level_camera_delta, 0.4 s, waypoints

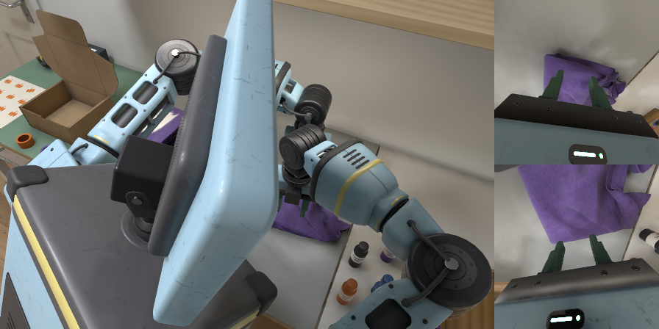R 115 660 457, 0 100 0, 97 0 -26, 47. L 154 659 582, 1 100 0, 96 -1 -27, 48. Base. Camera 743, 1 74 67, 100 -2 0

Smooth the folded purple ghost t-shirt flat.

R440515519500500500503 L439516515499500501500 B500500500
